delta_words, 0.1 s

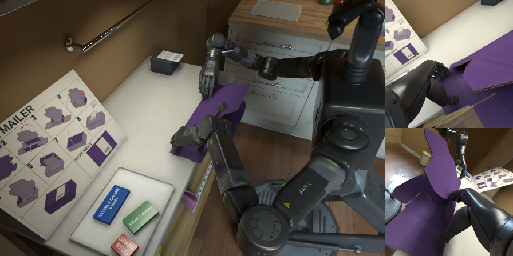R 103 690 931, 3 96 -28, -30 -26 -92, 96, tips 12 -20 120, 21 114 121, 4 106 125, -12 106 121, -28 103 103. L 6 699 614, 10 98 20, 89 0 -45, 62, tips 15 -8 124, 21 -85 125, 4 -85 125, -13 -85 122, -27 -88 109. Base. Camera 1539, 1 70 71, 100 -2 0

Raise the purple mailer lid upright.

R right 2 down 11 near 4 tipaway 1 tipright 1t503511503i502485505m500500500l500502500 L right 1 down 6 tipright 1 open 2t500499500i500500500m500497501r500498501 B500500500
